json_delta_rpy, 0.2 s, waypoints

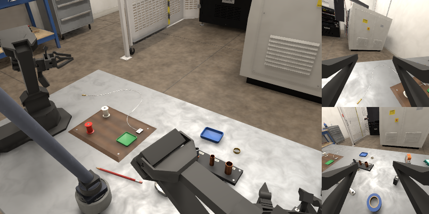R 216 -427 223, 77 55 -33, 56 -83 -7, 66. L 267 534 209, 94 -33 -11, -31 -93 19, 66. Camera -173 -497 679, 55 59 -58, 71 -71 -5

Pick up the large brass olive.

{"right": {"position": {"x": 5.1, "y": 2.5, "z": -2.9}, "rotation": {"roll": -0.3, "pitch": 1.0, "yaw": 0.3}, "grip": 0.93}}
